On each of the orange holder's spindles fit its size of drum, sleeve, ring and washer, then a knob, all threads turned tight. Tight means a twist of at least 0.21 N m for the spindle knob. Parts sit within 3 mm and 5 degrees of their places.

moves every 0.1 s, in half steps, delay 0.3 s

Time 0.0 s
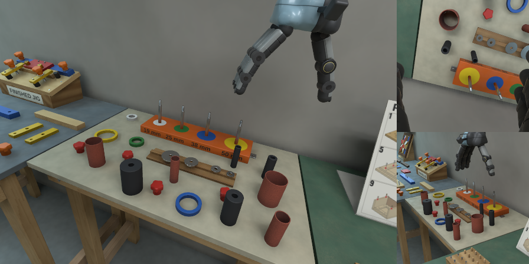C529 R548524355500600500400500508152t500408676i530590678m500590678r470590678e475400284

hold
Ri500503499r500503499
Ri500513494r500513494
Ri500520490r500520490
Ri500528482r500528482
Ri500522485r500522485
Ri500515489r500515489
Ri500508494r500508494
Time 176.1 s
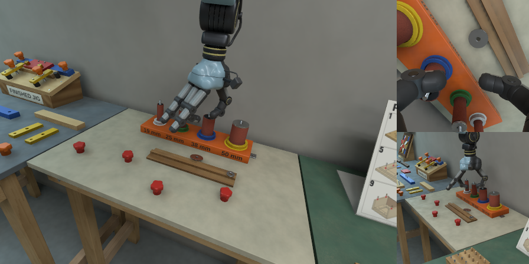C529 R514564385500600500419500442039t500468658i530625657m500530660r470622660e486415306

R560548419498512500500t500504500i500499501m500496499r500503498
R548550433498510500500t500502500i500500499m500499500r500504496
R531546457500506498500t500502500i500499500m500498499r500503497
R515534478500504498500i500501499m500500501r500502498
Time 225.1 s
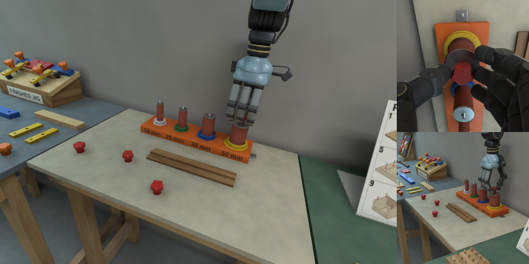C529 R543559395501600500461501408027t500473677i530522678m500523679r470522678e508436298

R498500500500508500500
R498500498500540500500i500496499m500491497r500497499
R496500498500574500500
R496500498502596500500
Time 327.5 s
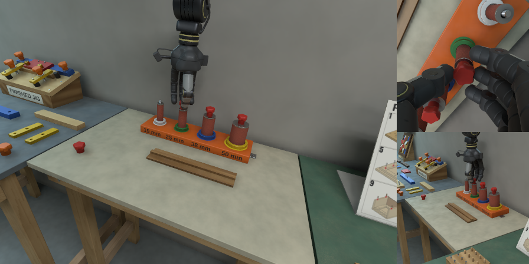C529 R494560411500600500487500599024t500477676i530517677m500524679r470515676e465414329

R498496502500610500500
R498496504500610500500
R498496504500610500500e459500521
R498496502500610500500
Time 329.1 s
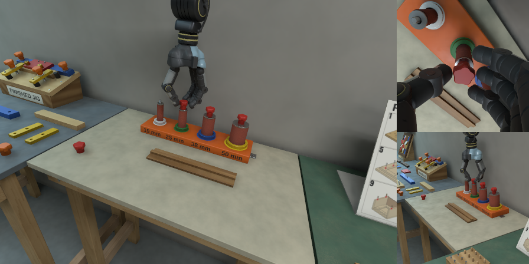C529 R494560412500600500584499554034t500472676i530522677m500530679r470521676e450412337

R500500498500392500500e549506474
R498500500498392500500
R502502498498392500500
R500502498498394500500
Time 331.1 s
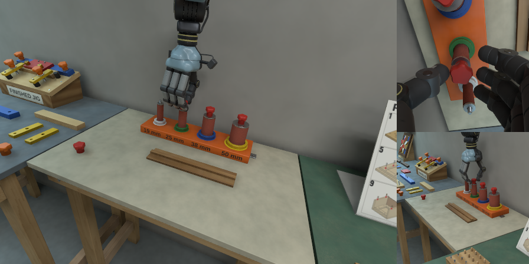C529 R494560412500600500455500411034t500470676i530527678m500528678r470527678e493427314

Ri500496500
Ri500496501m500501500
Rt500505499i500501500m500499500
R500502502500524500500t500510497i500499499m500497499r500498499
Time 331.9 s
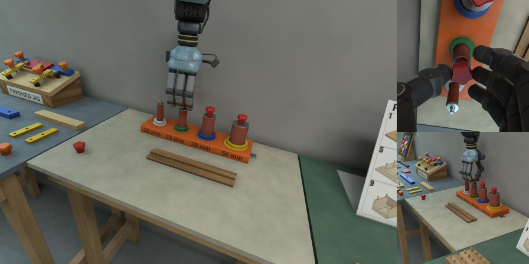C529 R494560412500600500476500403025t500474675i530521677m500522678r470519678e497430312

R498498496500602500500e462472518
R498498496500602498500
R498498496500602498500
R498498496500602500500
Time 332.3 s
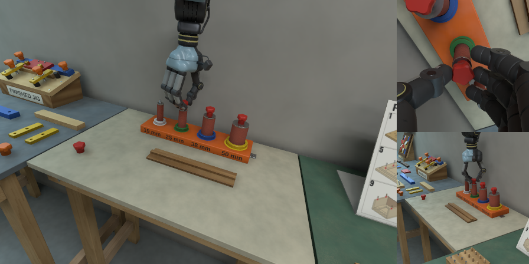C529 R494560412500600500420500440024t500475675i530518676m500522678r470516676e490425316

R498498496502604500500
R498498496500606500500i500499500m500492498r500499500
R496496498500606500500m500491497
R496498498500606500500
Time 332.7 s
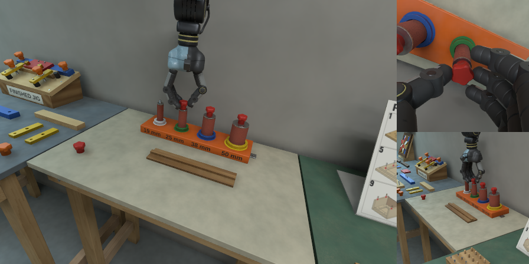C529 R494560412500600500400500507024t500475675i530518676m500522678r470515676e481420320

R496498498500608500500i500499500m500490497e457484519
R496496498500608500500
R496496500500584500500t500505499m500495499
Rt500499500i500501500m500499500
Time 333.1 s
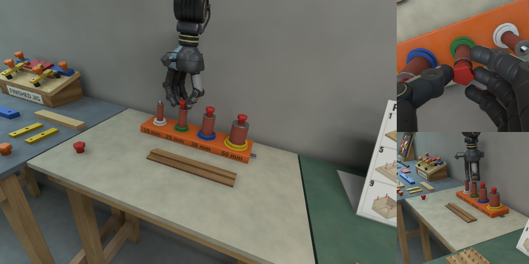C529 R494560412500600500431500572024t500476675i530517676m500523679r470515676e473416325

Rm500501500r500501500
R496498500500496500500t500499500i500502500
R498500500500474500500i500502500m500501499r500502500
R500500500500436500500t500499499i500502500r500502500
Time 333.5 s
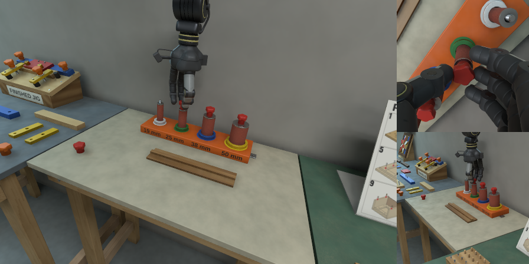C529 R494560412500600500470500595026t500475676i530517676m500524679r470515676e466414328

R500500500500406500500t500495499i500506500m500505499r500506500
R502500500500394500500t500493500i500508501m500504500r500510501
R500500500498394500500t500493500i500508501r500510501
R500502500498394500500t500497500i500505501r500508501e549520476
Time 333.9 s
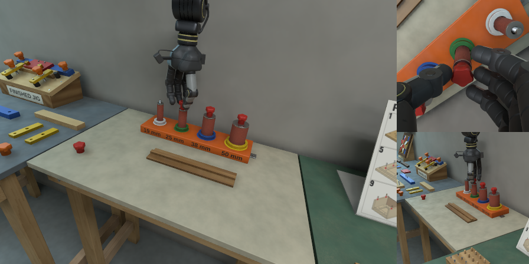C529 R494560412500600500444500583028t500473675i530519676m500525678r470516676e468415327

R500502500500396500500t500501500i500503501r500504501
R500502498500398500500t500502501r500502501
R500500498500398500500r500501501
R500500500498398500500
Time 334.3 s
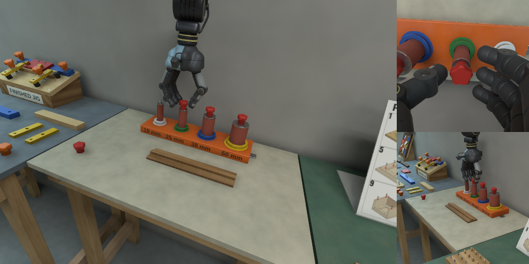C529 R493560412500600500403500523038t500467675i530527677m500528678r470527677e477418323

R500502500498398500500i500501500
R500502500500398502500
R498500500500400502500t500503500i500498500m500497500r500498500e547532475
R500500498500402500500t500506500i500496500m500494500r500495500
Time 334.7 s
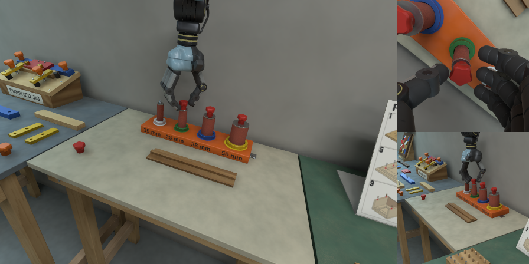C529 R494560412501600500412501453036t500469676i530528678m500528678r470528678e486422318

R500502500500402500500
R498500500500426500500t500506500i500496500m500494500r500495500
R500500500500462500500t500500499i500496500m500495500r500495500
Ri500496500m500499500r500495500
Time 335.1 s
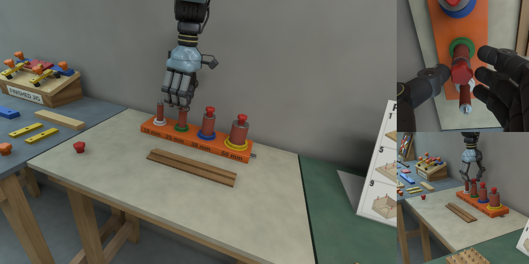C529 R494560412501600500463501407030t500472676i530526678m500525678r470526678e495428314

Ri500496500
Rt500507499i500499500m500497499r500499500
R500500500500510500500t500513497i500498499m500493498r500497499
R498500500500542500500t500522493i500494497m500489496r500493497
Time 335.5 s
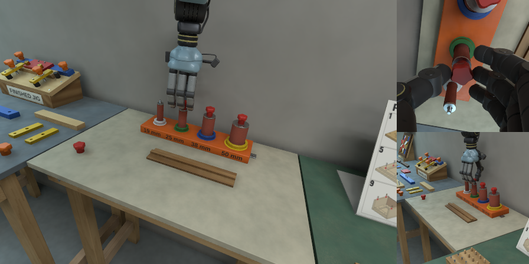C529 R494560412500600501487501401027t500472676i530522678m500522679r470520678e498431312

R498500498500576500500t500528488i500489496m500484494r500489495
R498498498500596500500m500483494
R498498496500602500500t500527489i500493498m500481494r500493498e464472516
R497498494500604500500t500526489
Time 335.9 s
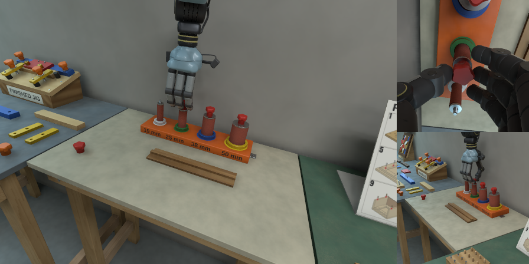C529 R494560412500600501470501405023t500476676i530517676m500522678r470515676e497430313

R497496494500606500500m500480493
R497496494500606500500
R495496495502602500500
R495496495502598500500
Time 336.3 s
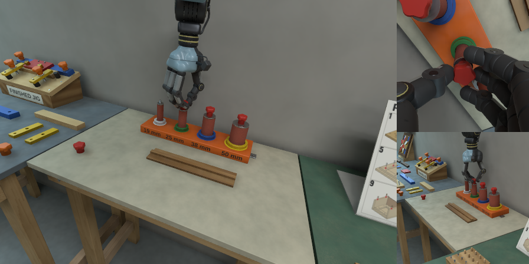C529 R494560412500600500416500446022t500477675i530509674m500523679r470507674e490425317

R495496495500596500500t500525489
R495496495500594500500
R492496497500594498500
R492496499500596498500
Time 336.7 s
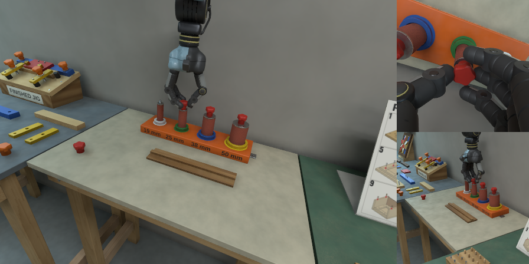C529 R495560412500600501401500512022t500478675i530509674m500523679r470507673e481420320

R492496501500596500500e461486520
R494496501500596500500t500523490m500477492e464488518
R492496501500596500500
R486494500500596500500m500476491
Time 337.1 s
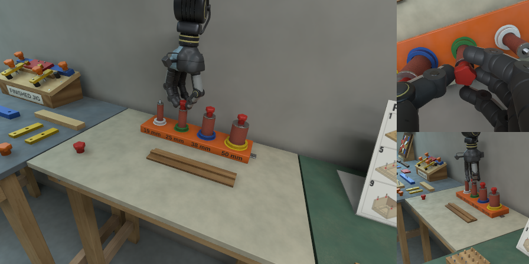C529 R495560411500600500428500569023t500479675i530509674m500525679r470507673e473416325

R490494503502596500500t500521490
R493496505502598500500
R495494507502598498500
R493496507500594500500t500523490i500498499m500473490r500498499
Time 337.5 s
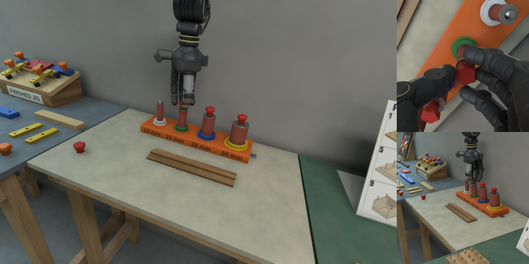C529 R494560411500600500484500599023t500480675i530509674m500526680r470507673e466414328

R497496508500566500500
R501496506500532500500
hold
hold
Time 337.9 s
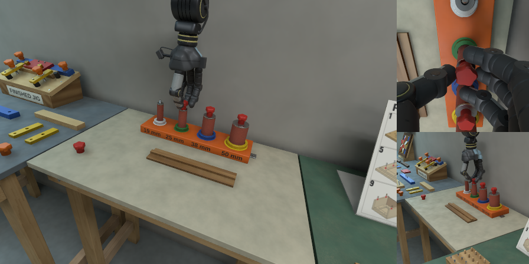C529 R494560411500600500545500589023t500480675i530508673m500526679r470506673e458413332

hold
Rt500514495m500483495
R503496504t500502499m500497499
Rt500499500i500501500m500501500r500501500
hold
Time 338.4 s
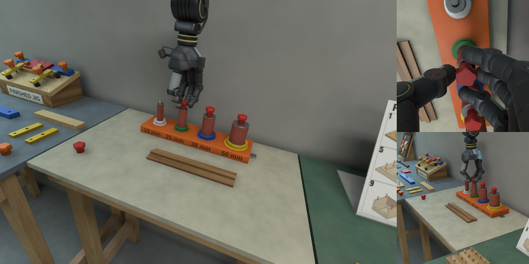C529 R493560411500600500551500586023t500480675i530507673m500526679r470505673e457413333

Rt500500499i500502500m500501500r500502500
Ri500502500m500501500r500502500
Rt500498499i500505500m500504499r500505500
Rt500493500i500513503m500506499r500515503
Rt500490500i500517504m500506499r500520504
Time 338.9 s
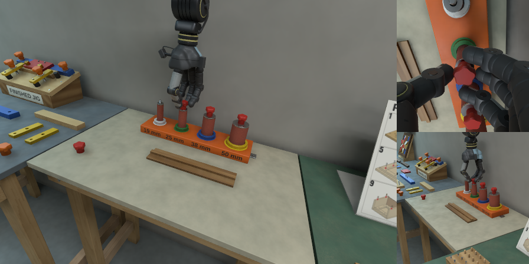C529 R494560411500600500551500586028t500476676i530508673m500527680r470506673e457413334

Rt500490500i500516504m500503499r500518504
Rt500496500i500511503m500499499r500512503
hold
Ri500503501m500498500r500503501
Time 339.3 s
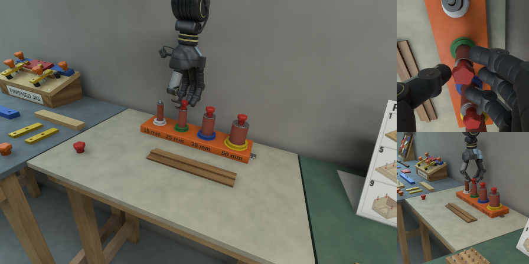C529 R494560412500600500552500586038t500471676i530519675m500532679r470518675e457413334

Rt500501500
Ri500501500
hold
hold
R498478500r500501500
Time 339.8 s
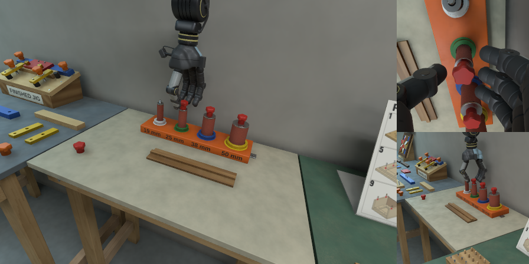C529 R494560412500600500552500586041t500467676i530530678m500531678r470530678e457413334

R496460498500498500500
R487450492500480500500
R474458485500456500500
R454476476498436500500
R439492469498424500500
R432506466498418500500
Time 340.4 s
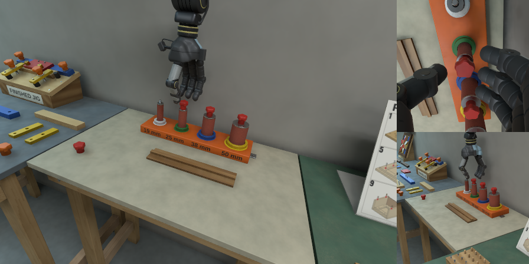C529 R493554411500600500548500588041t500467676i530530678m500531678r470530678e455410330

R434512464498418500500e506484470
R434516464498420500500
R434520466498420500500
R431522468498418500500
